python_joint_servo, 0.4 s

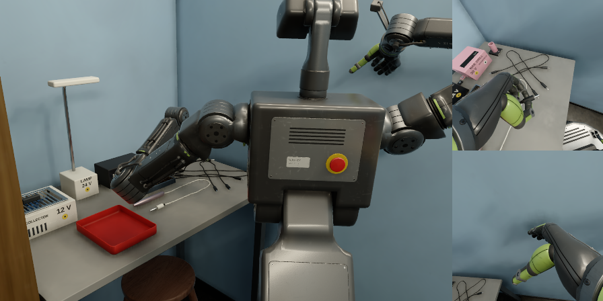R joints 28 131 31 141 -75 65 -49, 324 -207 497, 60 44 -67, 64 -76 7, 96, tips 15 -12 123, 21 106 124, 4 106 125, -13 107 122, -28 104 102. L joints 11 49 1 119 64 -86 40, 418 277 130, -16 -44 -88, -98 -6 21, 0, tips 18 -36 106, 19 -56 108, 6 -46 63, -10 -43 55, -22 -42 50. Torso joints 425. Base. Camera -836 171 624, 94 3 -33, 4 -100 2
right.servo_j([0.493, 2.288, 0.548, 2.456, -1.310, 1.137, -0.849])
right.gripper.move(0.096)
right.move_thumb(0.015, -0.012, 0.123)
right.move_index(0.021, 0.106, 0.124)
right.move_middle(0.004, 0.106, 0.125)
right.move_ring(-0.013, 0.107, 0.122)
right.move_little(-0.028, 0.104, 0.102)
left.servo_j([0.193, 0.864, 0.019, 2.071, 1.121, -1.494, 0.690])
left.gripper.move(0.000)
left.move_thumb(0.018, -0.036, 0.106)
left.move_index(0.019, -0.056, 0.108)
left.move_middle(0.006, -0.046, 0.063)
left.move_ring(-0.010, -0.043, 0.055)
left.move_little(-0.022, -0.042, 0.050)
torso.move(0.425)
base.move(0.000, 0.000, 0.000)

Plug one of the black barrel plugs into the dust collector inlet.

left.servo_j([-0.074, 0.924, 0.332, 2.234, 1.118, -1.584, 0.956])
left.gripper.move(0.001)
left.move_thumb(0.022, -0.059, 0.090)
left.move_index(0.024, -0.034, 0.092)
base.move(0.000, 0.000, -0.001)
